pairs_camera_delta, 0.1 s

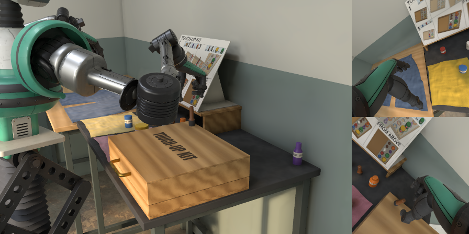R 52 -68 1163, 4 95 31, 82 -21 53, 50, tips 18 6 121, 17 93 123, 4 50 103, -10 40 66, -22 39 59. L -376 -253 1532, 4 95 31, -67 25 -70, 96, tips 15 12 123, 21 -106 124, 4 -106 125, -13 -107 122, -28 -104 102. Base. Camera 509, -3 -95 -31

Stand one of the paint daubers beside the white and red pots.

R: grip=+46 thumb thumb_x=+0 thumb_y=-17 thumb_z=+3 index index_x=+6 index_y=+10 index_z=+2 middle middle_x=-1 middle_y=+50 middle_z=+24 ring ring_x=+0 ring_y=+0 ring_z=-1 little little_x=+0 little_y=+0 little_z=+0 | L: position x=+0 y=+0 z=+0 | base forward=+0 left=+0 turn_left=+0.0
